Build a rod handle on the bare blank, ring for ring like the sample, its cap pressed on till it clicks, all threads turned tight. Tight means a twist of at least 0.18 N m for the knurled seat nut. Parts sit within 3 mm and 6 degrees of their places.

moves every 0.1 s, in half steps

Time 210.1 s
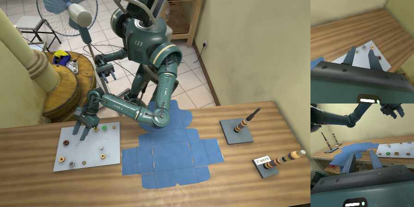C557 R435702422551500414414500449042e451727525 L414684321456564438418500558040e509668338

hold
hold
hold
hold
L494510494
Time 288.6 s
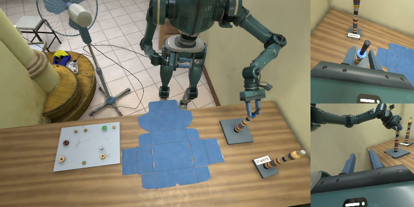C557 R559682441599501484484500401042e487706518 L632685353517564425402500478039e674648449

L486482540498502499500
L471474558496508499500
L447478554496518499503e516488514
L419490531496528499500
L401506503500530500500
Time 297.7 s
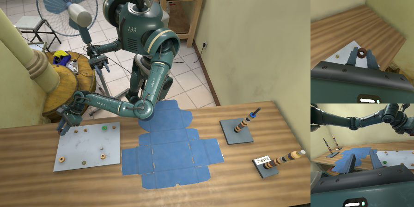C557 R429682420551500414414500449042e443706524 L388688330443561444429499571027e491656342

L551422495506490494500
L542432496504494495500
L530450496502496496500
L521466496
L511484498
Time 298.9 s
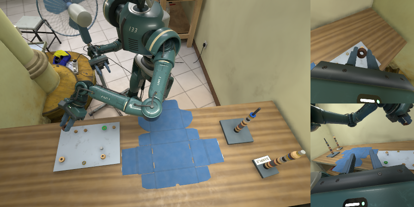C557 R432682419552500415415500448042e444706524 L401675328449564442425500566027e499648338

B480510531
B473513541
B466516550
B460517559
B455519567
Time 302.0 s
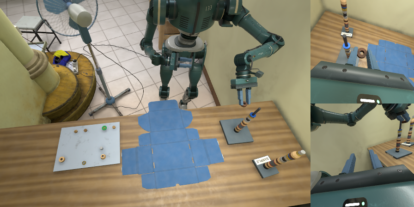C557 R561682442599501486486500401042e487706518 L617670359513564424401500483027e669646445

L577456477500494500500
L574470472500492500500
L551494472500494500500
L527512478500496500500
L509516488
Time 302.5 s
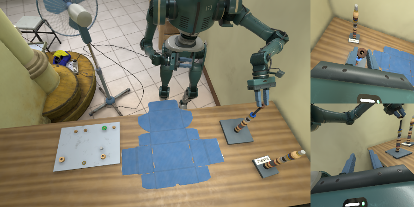C557 R561682442599501486486500401042e487706518 L632665353516564425402500479027e673643448

hold
hold
hold
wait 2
L498500499
hold
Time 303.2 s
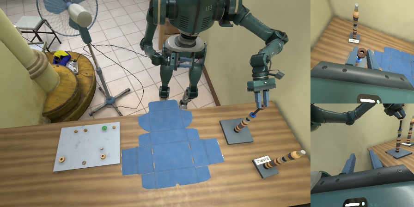C557 R561682442599501486486500401042e487706518 L632666353517564425402500478027e673643448

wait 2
L500502500
L500506500
L500512500
L500518500
L500530500
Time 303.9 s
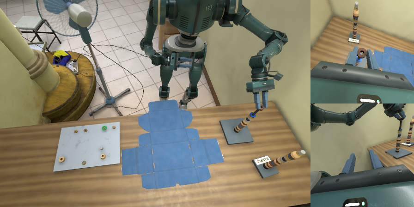C557 R561682442599501486486500401042e487706518 L632667353517564425402500478027e673644448

L500544500
L500562500
L500568500
L500556500
L500532500
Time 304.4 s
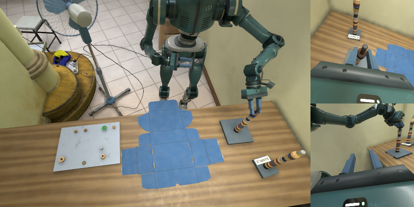C557 R561682442599501486486500401042e487706518 L632682352517564425402500478027e673650449

L500514500
L500506500
hold
hold
L500504500500500500512
hold
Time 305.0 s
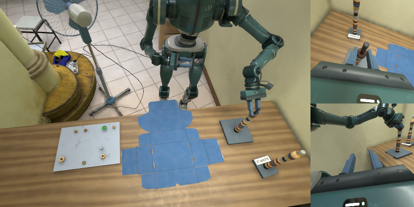C557 R561682442599501486486500401042e487706518 L632684353517564425402500478031e673651450

L500502500
hold
L498496506
L496490518
L494482534
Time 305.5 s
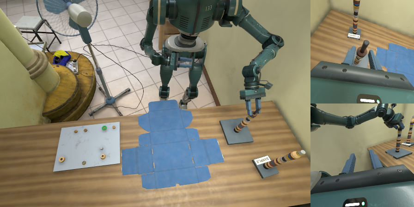C557 R561682442599501486486500401042e487706518 L631683354517564425402500478039e673650450

L487476553
L478474560500504500503
L470476559500508500500
L464486544500510500500
L465498521502508501500
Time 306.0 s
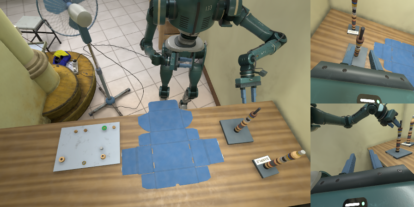C557 R561682442599501486486500401042e487706518 L625677368513564424401500483042e678649454

L475506504502506501500
L488504498
hold
hold
hold
B503498495
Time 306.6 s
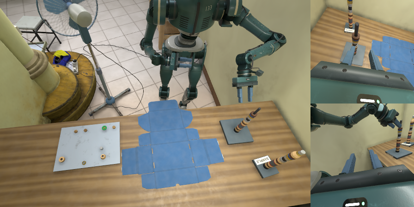C557 R561682442599501486486500401042e487706518 L622678368511564424401500485042e677649453

B509496486
B516492475
B522489466
B528485457
B533482448
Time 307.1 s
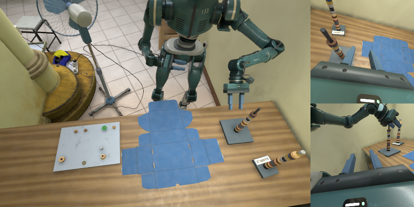C557 R548681434597501476476500403042e483706517 L602678355503564423400500495042e665649434

B538479440
B542477433
B545475428
B547473423
B549472420
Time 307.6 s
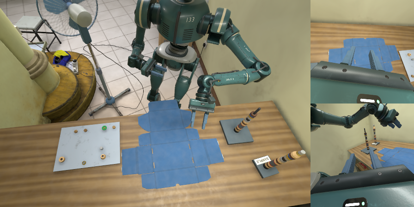C557 R514682419588501453453500412042e471706515 L547678329485564425402500520042e627649390

B551471417
B551470416
B551470417
B549472420
B548473423
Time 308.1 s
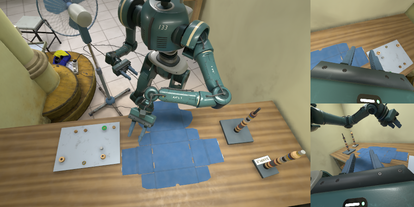C557 R468682413570501429429500430042e456706518 L473678317463564433412500548042e568649352

B545475427
B542477433
B538479440
B533482446
B528485455
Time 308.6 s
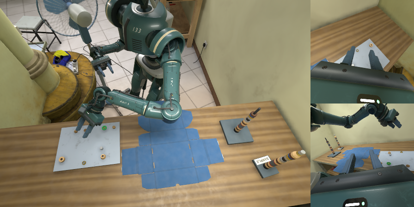C557 R433682419551501414414500449042e446706523 L414678324448564444426500568042e515649335

B522488464
B517492474
B510495484
hold
hold
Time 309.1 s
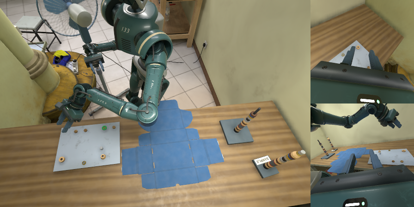C557 R421682423544501410410500456042e443706526 L394678330444564448432500574042e495649333

hold
hold
hold
hold
hold
L495512493
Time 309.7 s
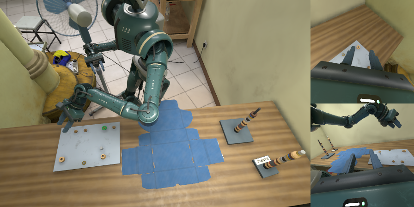C557 R421682422544501410410500456042e443706526 L395678330444564448432500574042e496649333

L488528487
L476552477
L470568468500502500500
L465582461500504500500
L461588459
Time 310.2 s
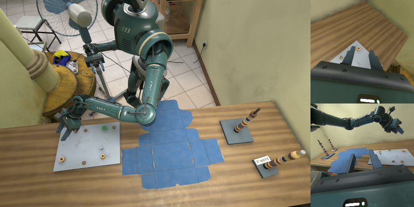C557 R421682422544501410410500456042e443706526 L388692323443564449433500574042e493654335

L459590460500504500500
L461592459500504500500
L461592459500504500500
L463592462500504500500
L467588467500504500500
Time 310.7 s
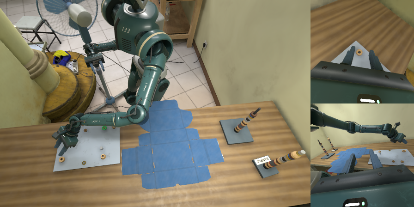C557 R421682422544501410410500456042e443706526 L379714313442565451435500576042e483663340

L473578473498504501500
L479560481
L487542489500502500500
L495520496
L499506498
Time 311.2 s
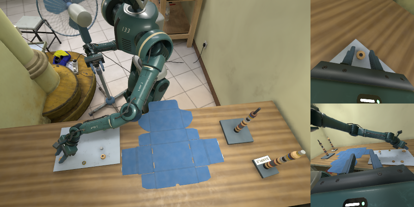C557 R421682422544501410410500456042e443706526 L373730308441565452437500578042e475668346

hold
hold
L498512501
L497526500
L498530501
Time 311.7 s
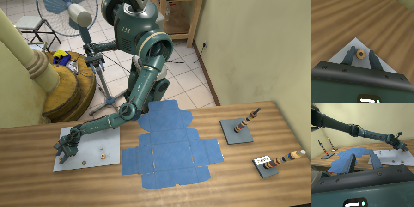C557 R421682422544501410410500456042e443706526 L373733308440564452437500578042e474669348

L500524500
L500514500
hold
hold
L500500500500500500480
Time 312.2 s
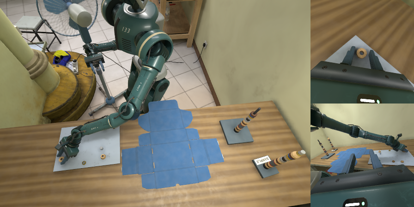C557 R421682422544501410410500456042e443706526 L373736308440564452437500578042e473671349

hold
hold
hold
L500496500
L500484500
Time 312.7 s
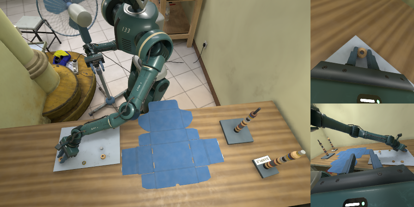C557 R421682422544501410410500456042e443706526 L373735308440564452437500578027e473670349

L502468499500500500494
L503444500502498499500
L506424501503496498500
L508408501505494494500
L512402503506492491500
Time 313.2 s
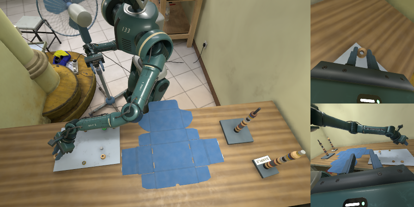C557 R421682422544500410410500456042e443706526 L374717308444567452435500576027e477663343

L515400504507492493500
L519400506507490493500
L521398505505490494500
L522396506503490498500
L523398505498488501500
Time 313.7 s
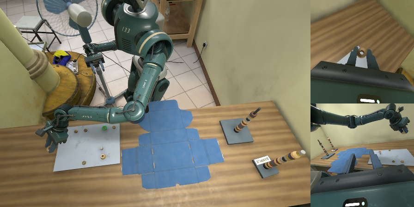C557 R421682422544500410410500456042e443706526 L380690310451571450428500570027e481652337

L523398505495488503500
L523396508492490506500
L525396507491492509500
L525404507493494507500
L521418505495494503500
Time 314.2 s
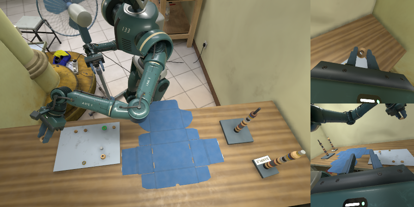C557 R421682423544500410410500456042e443706526 L386666312451566442424500564027e486643333

L515440504497496502500
L510460503
L506480501
hold
hold
hold
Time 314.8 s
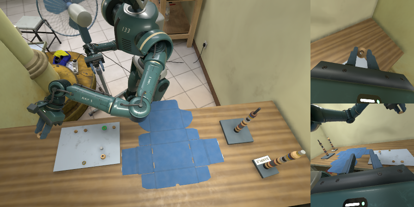C557 R421682422544501410410500456042e443706526 L388657312451564441422500563027e487640333

hold
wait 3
B498501502
B494503509
B488506519
L504498499 B481509530
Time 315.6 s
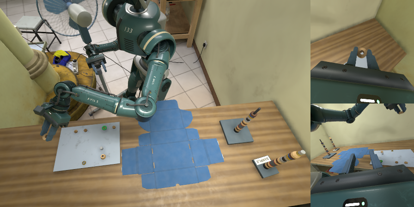C557 R426682421547500412412500453042e444706525 L397657309454564439420500560027e492640333

B474511540
B468514549
B462516557
B457518564
B453519570
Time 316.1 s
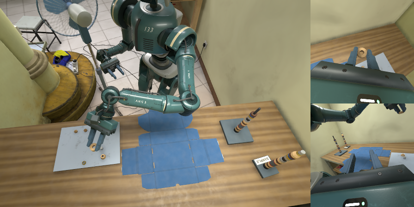C557 R456682414564501423423500436042e451706520 L450657299467564431410500543027e535640341

B451520575
B448521579
B447521581
B445522582
B446522582
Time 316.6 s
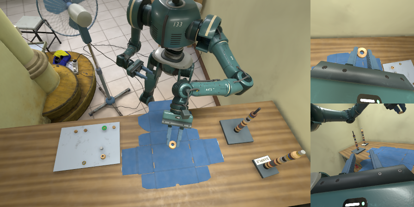C557 R501682416584500445445500416042e465706516 L528657304488564424401500515027e597640368

B446521581
L500500500 B449520578
B451520574
B455519568
B460517561
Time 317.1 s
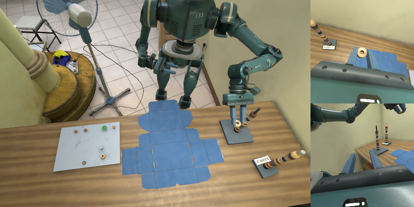C557 R540681429595501470470500405042e479706515 L597657329509564424401499488027e646640410

B465515554
B471513546
B476510537
B483508527
B490505516
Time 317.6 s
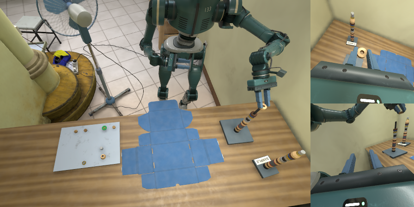C557 R558681439599501483483500401042e486706517 L628657349520564426403500474027e668640439

hold
hold
hold
hold
hold
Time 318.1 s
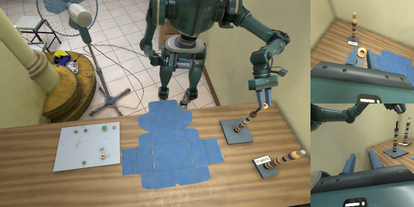C557 R558682439599501484484500401042e487706517 L629657349520564426404500473027e669640441

L504508506
L507516511500502500500
L513528517500504500500
L517534518500506500500
L513532513
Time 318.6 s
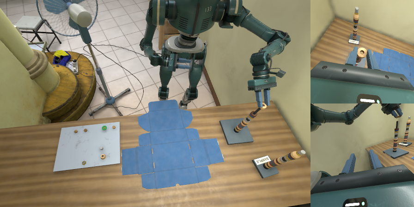C557 R558682439599501484484500401042e487706517 L632663352518564425403500476027e673642445

L508522507500504500500
L503512503
hold
hold
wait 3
L499498497
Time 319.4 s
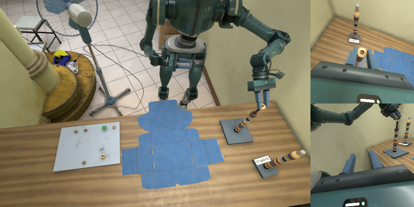C557 R558682439599501484484500401042e487706517 L633665353517564425403500478027e675643447

hold
hold
L498500499
hold
L500502500
L499504502
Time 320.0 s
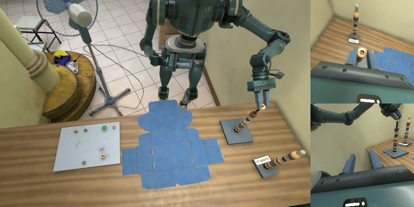C557 R558682439599501484484500401042e487706517 L632665352517564425403500478027e675643446

L499510502
L499514502
L500518500
L500528500
L500538500
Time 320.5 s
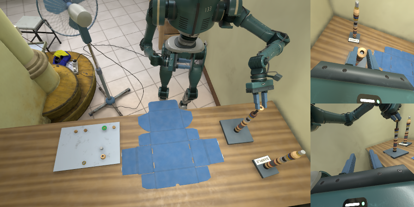C557 R558682439599501484484500401042e487706517 L632669353517564425403500478027e675644447

L500548500
L500552500
L500542500
L500526500
L500512500
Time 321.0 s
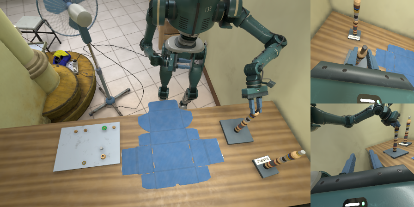C557 R558682439599501484484500401042e487706517 L632680353517564425403500478027e675648448

hold
hold
L500504500500500500512
hold
hold
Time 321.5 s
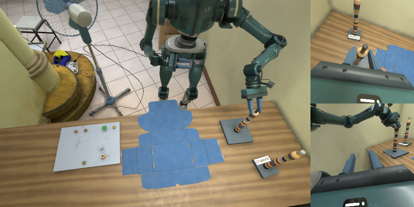C557 R558682439599501484484500401042e487706517 L632681353517564425403500478036e675649448

hold
L499498502
L496494511
L493488525
L489480545502500501500
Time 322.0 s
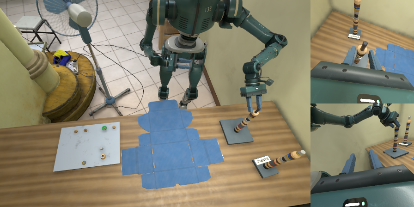C557 R558682439599501484484500401042e487706517 L631679356517564425403500478039e676648449

L486476561508498501500
L482478566518496504500
L477486562525496507503
L476498545527494507500
L478508526525494507500
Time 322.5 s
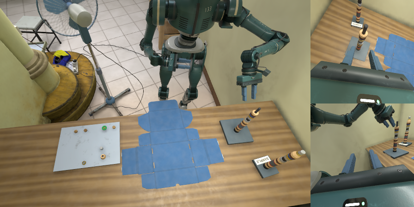C557 R558682439599501484484500401042e487706517 L626676371516577438403500474042e677645449

L480516510520494505500
L483518500512496502500
hold
L496504499
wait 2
B501499499
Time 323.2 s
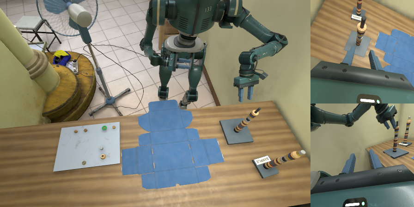C557 R558682439599501484484500401042e487706517 L623679371517581444404500472042e673646446

B504498494
L500500500 B510494485
B518490473
B526485462
B532481452
